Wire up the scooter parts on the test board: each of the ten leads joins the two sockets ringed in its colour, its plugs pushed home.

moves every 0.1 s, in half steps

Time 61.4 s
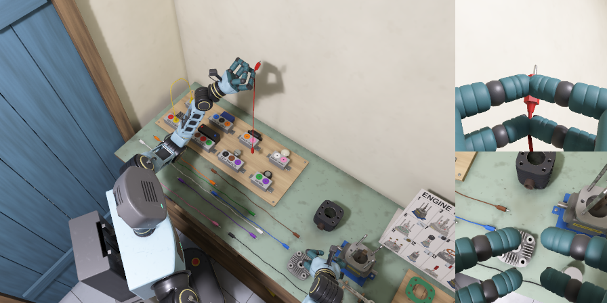C558 R567778323523577560594500465012t519486609i519514609m481515609r481485609e508780248 L514704462581443510512499401000t519504610i519494611m481493611r481505610e431801444

hold
hold
hold
hold
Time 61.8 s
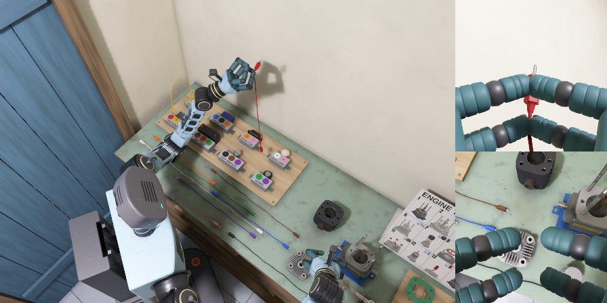C558 R567778323523577560594500465012t519486609i519514609m481515609r481485609e508780248 L514704462581443510512499401000t519504610i519494611m481493611r481505610e431801444

hold
hold
hold
hold
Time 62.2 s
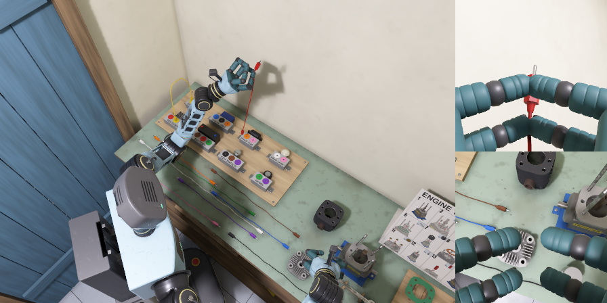C558 R567778323523577560594500465012t519486609i519514609m481515609r481485609e508780248 L514704462581443510512499401000t519504610i519494611m481493611r481505610e431801444

hold
hold
hold
hold
